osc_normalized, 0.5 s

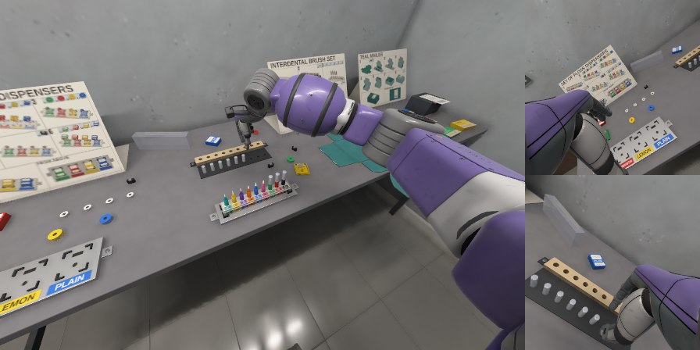R 663 -196 104, 0 1 -100, 100 0 0, 14, tips 15 27 125, 15 67 126, 6 43 73, -10 41 66. L 379 359 323, 0 0 -100, -100 0 0, 96, tips 15 12 123, 21 -106 124, 4 -106 125, -13 -107 122. Base. Head -25 45. Camera 185 -35 441, 64 -31 -70, -43 -90 0

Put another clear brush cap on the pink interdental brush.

[0.133, 0.015, -0.399, -0.010, 0.009, 0.004, 0.70, 0.000, 0.000, 0.000, 0.000, 0.000, 0.000, 0.000, 0.000, 0.000, 0.000, 0.000, 0.000, 0.000, 0.000, 0.000, 0.000, 0.000, 0.000, -1.00, 0.000, 0.000, 0.000, 0.000, 0.000, 0.000, 0.000, 0.000, 0.000, 0.000, 0.000, 0.000, 0.000, 0.000, 0.000, 0.000, 0.000]
